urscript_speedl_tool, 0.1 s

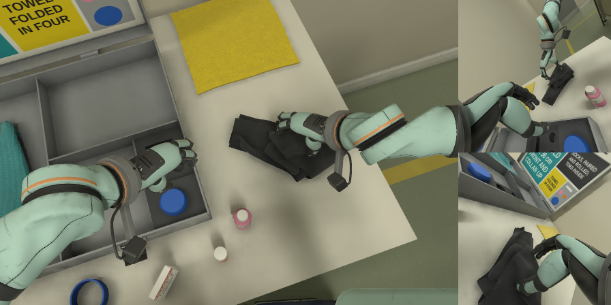R 103 610 264, -6 100 6, -74 -8 67, 54, tips 13 6 105, 18 72 105, 4 73 106. L -102 504 166, 9 99 11, -63 15 -76, 35, tips 12 -15 104, 18 -63 106, 3 -63 105. Base. Camera 666, -4 93 37, 100 5 0

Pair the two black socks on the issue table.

speedl(in_tool([-0.001, -0.041, -0.006, -0.22, 0.00, 0.00]), a=5) # right
rq_move(104) # right
set_thumb([0.000, 0.000, 0.000]) # right
set_index([0.000, 0.000, 0.000]) # right
set_middle([0.000, 0.000, 0.000]) # right
speedl(in_tool([0.000, 0.000, 0.000, 0.00, 0.00, 0.00]), a=5) # left
rq_move(144) # left
set_thumb([0.000, 0.000, 0.000]) # left
set_index([0.000, 0.000, 0.000]) # left
set_middle([0.000, 0.000, 0.000]) # left
set_base([0.000, 0.000, 0.00])
